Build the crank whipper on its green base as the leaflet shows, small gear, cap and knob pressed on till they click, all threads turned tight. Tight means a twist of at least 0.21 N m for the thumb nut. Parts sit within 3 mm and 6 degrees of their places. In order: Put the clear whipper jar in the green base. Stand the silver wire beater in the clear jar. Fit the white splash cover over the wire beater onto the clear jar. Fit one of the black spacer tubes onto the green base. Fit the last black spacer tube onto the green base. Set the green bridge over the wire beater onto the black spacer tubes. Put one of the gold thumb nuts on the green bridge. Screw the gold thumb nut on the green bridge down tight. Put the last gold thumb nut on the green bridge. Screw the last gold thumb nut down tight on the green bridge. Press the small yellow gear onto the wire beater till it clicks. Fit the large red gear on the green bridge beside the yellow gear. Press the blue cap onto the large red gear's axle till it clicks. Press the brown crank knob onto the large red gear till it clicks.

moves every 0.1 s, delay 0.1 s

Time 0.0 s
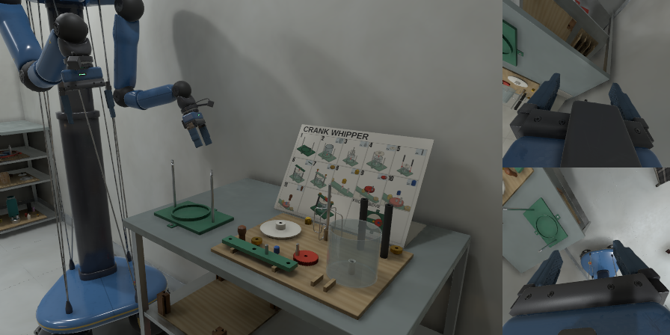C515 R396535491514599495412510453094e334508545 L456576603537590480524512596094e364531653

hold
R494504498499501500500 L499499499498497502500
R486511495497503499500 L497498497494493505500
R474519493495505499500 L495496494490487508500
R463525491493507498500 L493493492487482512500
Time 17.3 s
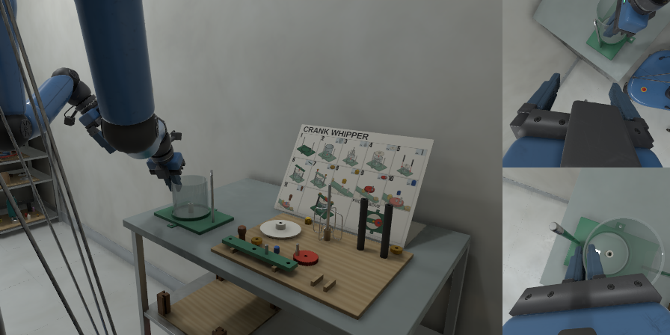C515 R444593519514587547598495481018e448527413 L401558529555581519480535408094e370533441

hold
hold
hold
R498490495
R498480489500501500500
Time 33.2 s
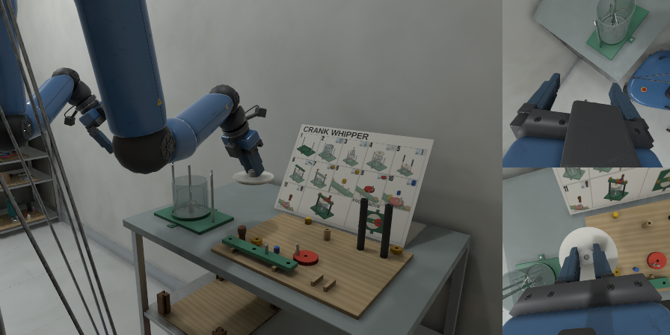C515 R503569493533587537575500434026e458532396 L401558529555581519480535408094e370533441

R461473519500491501500
R459475520500490500500
R458478521500490500500
R456481521500490500500
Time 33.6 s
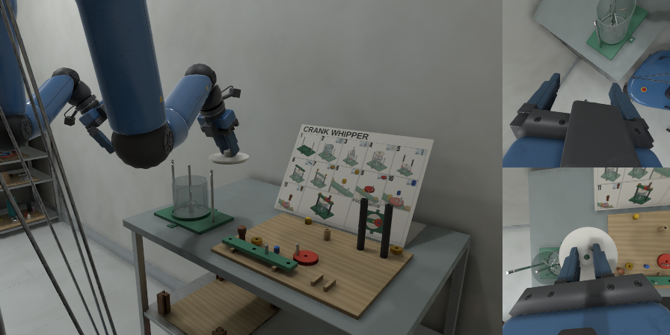C515 R485558502527587542584500446026e456531401 L401558529555581519480535408094e370533441

R455486521500489501500
R456493521500489501500
R458501520501489500500
R465514515501490500500
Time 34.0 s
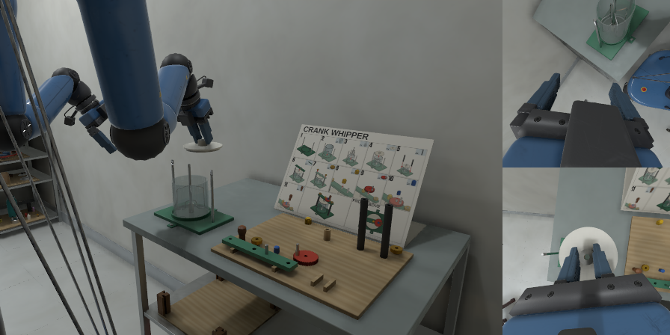C515 R466553511520587545592500460026e453529408 L401558529555581519480535408094e370533441

R475523511500492501500
R486526506500495501500
R495523502500497500500
R499513500
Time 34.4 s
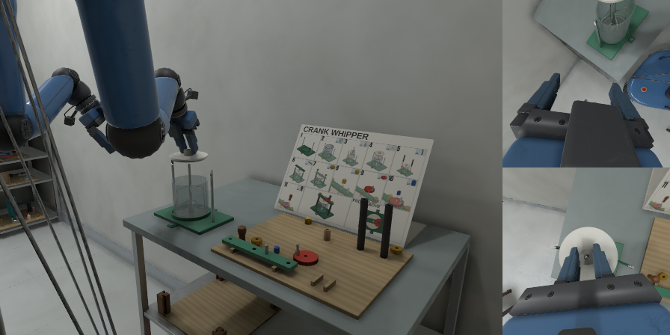C515 R456563515515587547595500470026e451529409 L401558529555581519480535408094e370533441

hold
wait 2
R500500500
R500501500
R501502500
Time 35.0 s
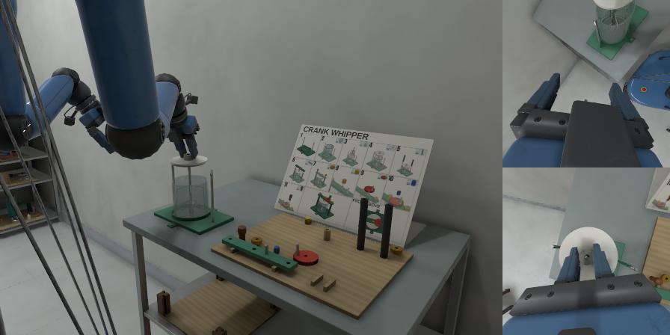C515 R456565515515587547596500471026e451529409 L401558529555581519480535408094e370533441

R501503500
R501505500
R500511499
R500520499
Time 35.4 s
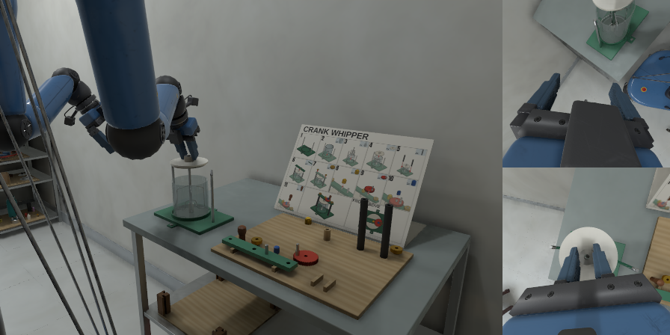C515 R456567515515587547596500471026e451529409 L401558529555581519480535408094e370533441

R500525500
R500526500
R500521499
R500512499
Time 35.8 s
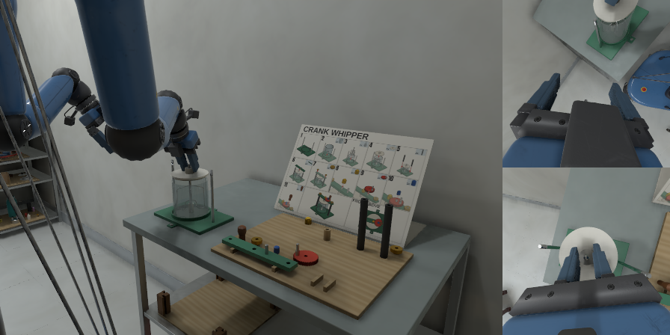C515 R456577515515587547596500470026e451529408 L401558529555581519480535408094e370533441

hold
hold
R499500500500500500519
hold
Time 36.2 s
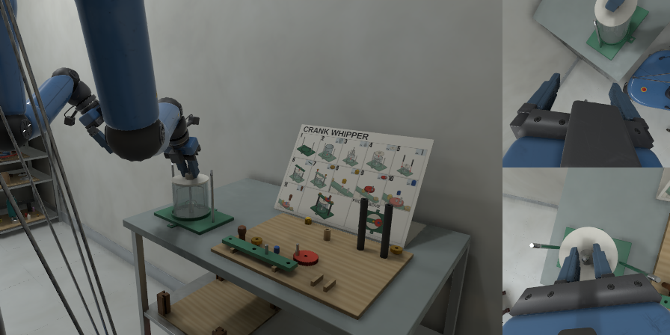C515 R456580515515587548596500471026e451529407 L401558529555581519480535408094e370533441

R500500500
hold
hold
hold
hold
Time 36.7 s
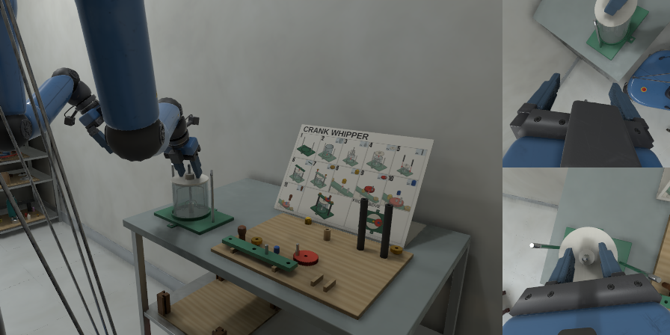C515 R456580515515587547596500471045e451529407 L401558529555581519480535408094e370533441

hold
R499491495
R498481488501501500500
R504472480501505500500
R513466473500509500500
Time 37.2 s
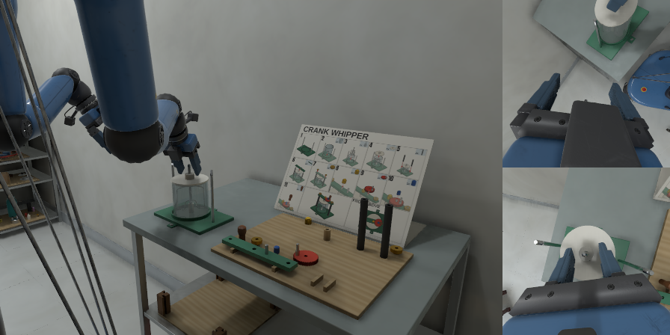C515 R456576513515586548595500470045e451530405 L401558529555581519480535408094e370533441

R525469470500512500500
R535476470500513500496
R542483471500514500500
R545488472500514500500
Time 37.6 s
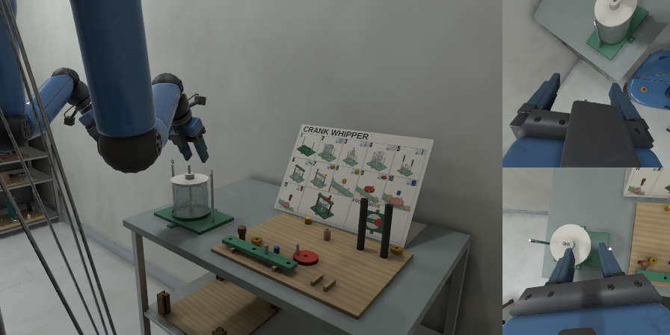C515 R466563500522586545589501455045e453532396 L401558529555581519480535408094e370533441

R547491473500514499500
R548493474500514499500
R548496476500514499500
R549498476500514499500
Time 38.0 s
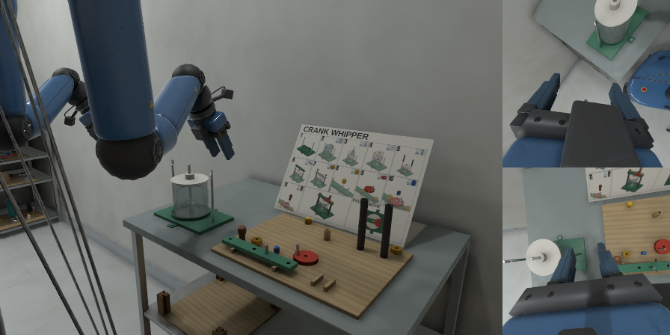C515 R486558488531586540578501437041e454533390 L401558529555581519480535408094e370533441

R550498476500513499500
R549500477500513499500
R549501478500514499500
R550502479500513499500
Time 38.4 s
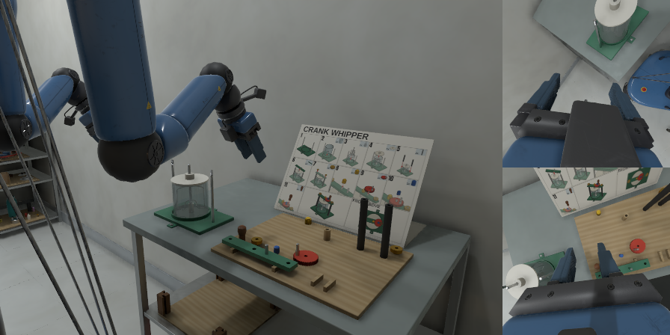C515 R508558478539586533564501423041e455533388 L401558529555581519480535408094e370533441

R550503479500513499500
R549505478499513499500
R549506479499513499500
R549507480500513499500
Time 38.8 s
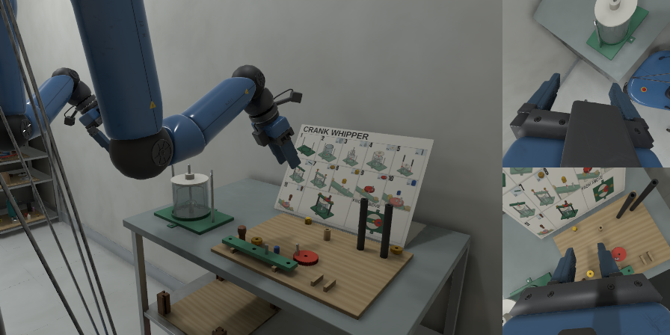C515 R530560469545586525547500412041e459532391 L401558529555581519480535408094e370533441

R549509481500514499500
R549511482500514499500
R548514484500513499500
R544517486500512499500
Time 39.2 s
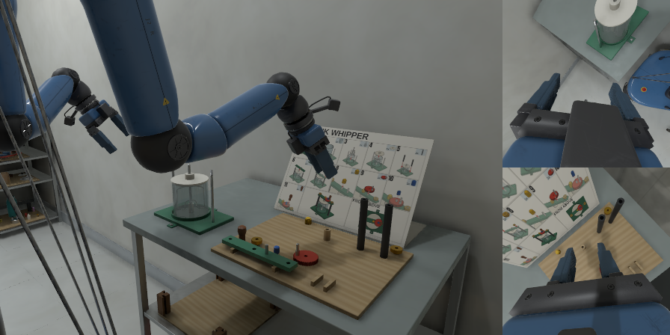C515 R551564460550585515528500404041e467531396 L401558529555581519480535408094e370533441

R534518490500510499500
R522516496500507499500
R510509499
R502502500500501500500
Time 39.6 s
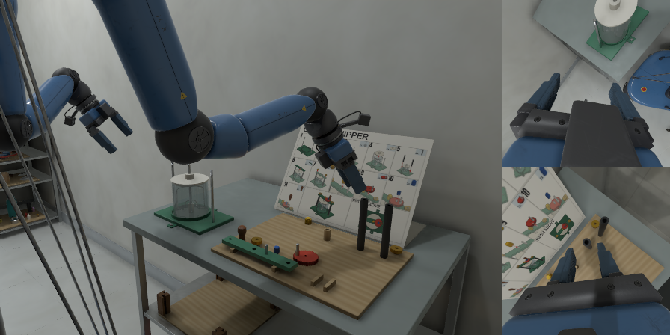C515 R567571456552585507513500401041e475528400 L401558529555581519480535408094e370533441

hold
hold
hold
hold
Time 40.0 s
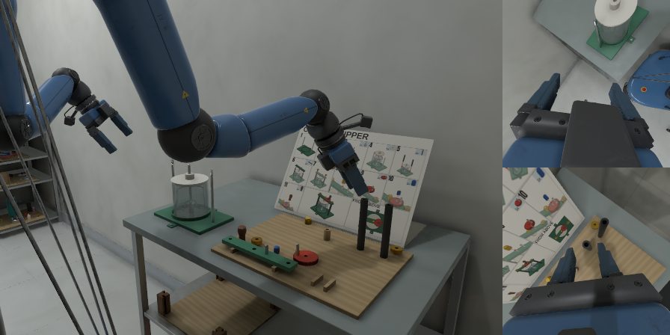C515 R567572456552585507512500401041e475528401 L401558529555581519480535408094e370533441

R505509500
R510517501
R513521501
R513522501
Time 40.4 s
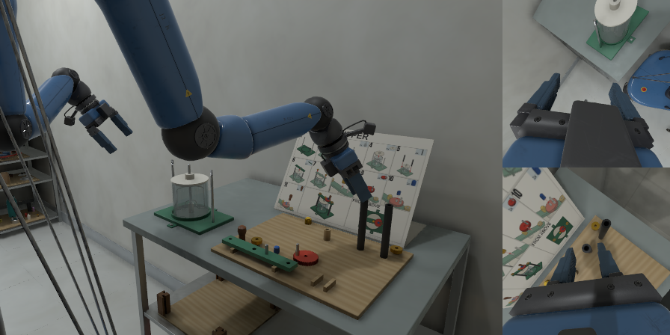C515 R570577456552585507512500401041e477527401 L401558529555581519480535408094e370533441

R510515501
R505507501
hold
hold
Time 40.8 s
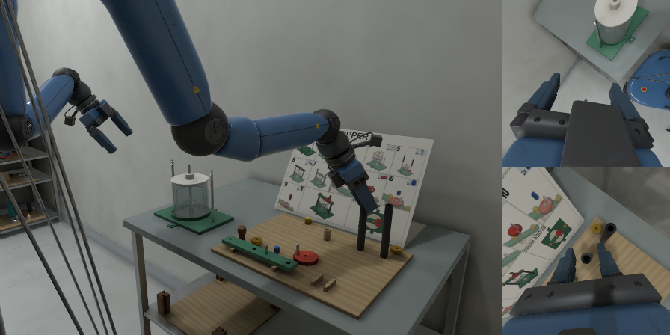C515 R574583457552585507512500401041e480526403 L401558529555581519480535408094e370533441

R499499500500500500460
R499500500500500500460
R500500500500500500460
hold
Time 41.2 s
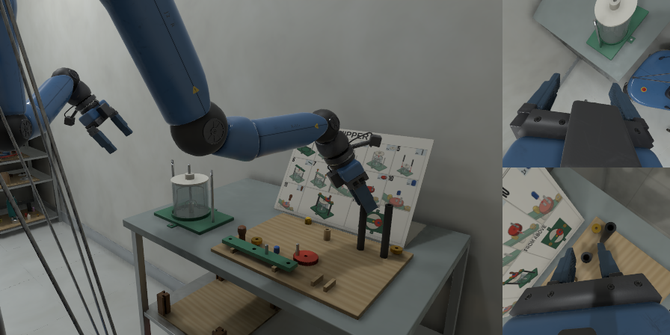C515 R573583457552585507512500401034e480526403 L401558529555581519480535408094e370533441

R500499500500500500473
hold
hold
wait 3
R500489499
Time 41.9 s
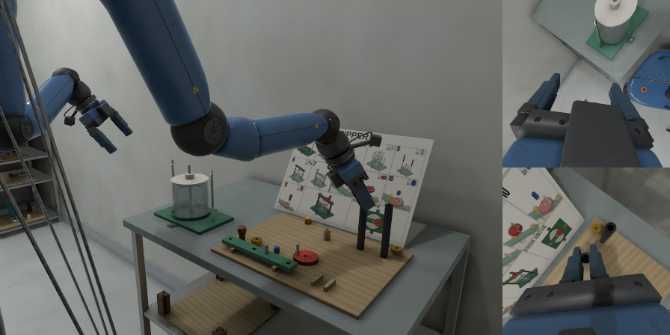C515 R574583457552585507512500401016e480526403 L401558529555581519480535408094e370533441

R500479500
R499475501501501500500
R498475505503504501500
R493476515509511503500
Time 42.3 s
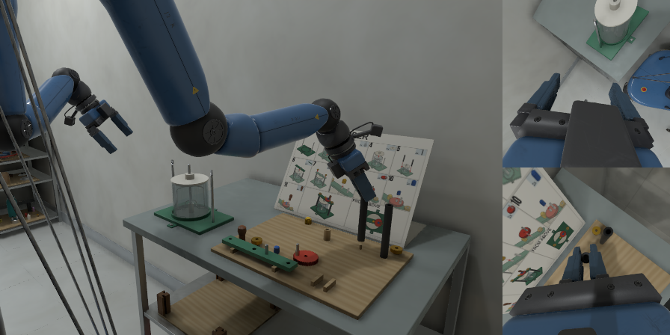C515 R573575457553585507512501401016e480526403 L401558529555581519480535408094e370533441

R487478525515517505500
R483482530518521507500
R480486531519522508500
R479487531519523509500
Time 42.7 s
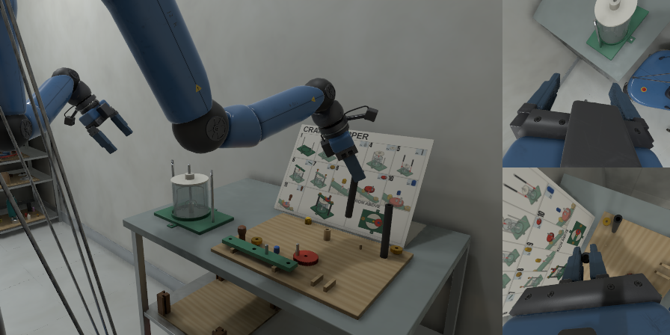C515 R568566466549587512488520403016e481525406 L401558529555581519480535408094e370533441

R478488530519523509500
R477489529518523510500
R475490529517523511500
R474490529516523512500
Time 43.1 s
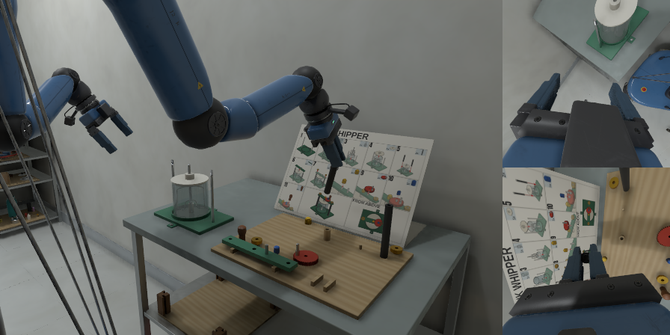C515 R558561480542588521452541423016e480524410 L401558529555581519480535408094e370533441

R473490528516523513500
R472490527515524514500
R471491526514524515500
R470491526514523515500
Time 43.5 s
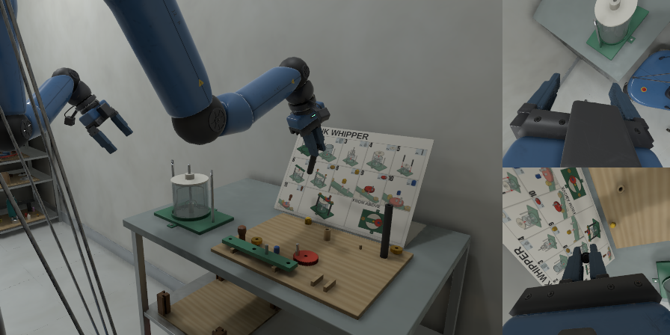C515 R546556492534590529421543457016e478523414 L401558529555581519480535408094e370533441

R469491525513524516500
R468491523511524517500
R468491523510523517500
R467491522509524517500
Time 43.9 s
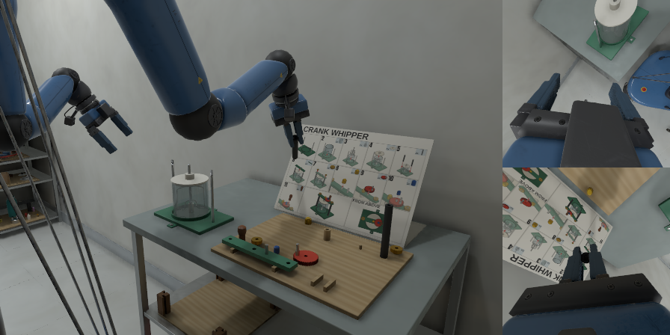C515 R532553503523590536404526496016e477522418 L401558529555581519480535408094e370533441

R466491521508524518500
R464491520507524519500
R464491519507524519500
R464491517505524519500
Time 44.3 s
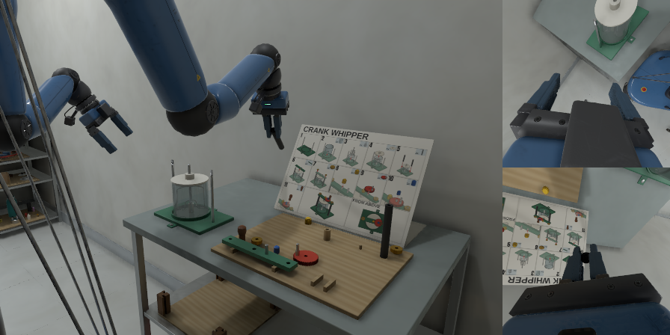C515 R517549513512591540406498533016e474520422 L401558529555581519480535408094e370533441

R463491516504524520500
R462491515503523520500
R462492514502523520500
R461492513500524520500
